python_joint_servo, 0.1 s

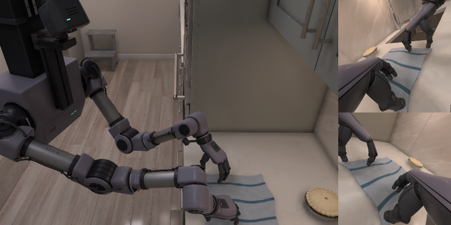R joints 59 -12 48 22 -78 -29, 712 -41 948, -8 17 -98, 74 67 5, 58, tips 15 10 124, 24 83 125, 5 83 125, -14 83 122, -36 84 110. L joints 37 -12 88 5 -87 -6, 645 126 949, 1 -18 -98, -97 24 -5, 58, tips 15 -10 124, 24 -83 125, 5 -83 125, -14 -84 122, -36 -84 110. Torso joints 425. Base. Camera 795 -672 1788, -32 77 -56, 93 37 -1
right.servo_j([1.025, -0.214, 0.836, 0.389, -1.356, -0.504])
right.gripper.move(0.058)
right.move_thumb(0.015, 0.010, 0.124)
right.move_index(0.024, 0.083, 0.125)
right.move_middle(0.005, 0.083, 0.125)
right.move_ring(-0.014, 0.083, 0.122)
right.move_little(-0.036, 0.084, 0.110)
left.servo_j([0.639, -0.216, 1.538, 0.079, -1.517, -0.100])
left.gripper.move(0.058)
left.move_thumb(0.015, -0.010, 0.124)
left.move_index(0.024, -0.083, 0.125)
left.move_middle(0.005, -0.083, 0.125)
left.move_ring(-0.014, -0.084, 0.122)
left.move_little(-0.036, -0.084, 0.110)
torso.move(0.425)
base.move(0.000, 0.000, 0.000)

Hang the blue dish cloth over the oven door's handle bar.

right.servo_j([1.040, -0.217, 0.782, 0.391, -1.309, -0.517])
right.gripper.move(0.059)
right.move_little(-0.035, 0.083, 0.109)
left.servo_j([0.633, -0.215, 1.519, 0.079, -1.489, -0.104])
left.move_ring(-0.015, -0.084, 0.122)
left.move_little(-0.035, -0.083, 0.109)
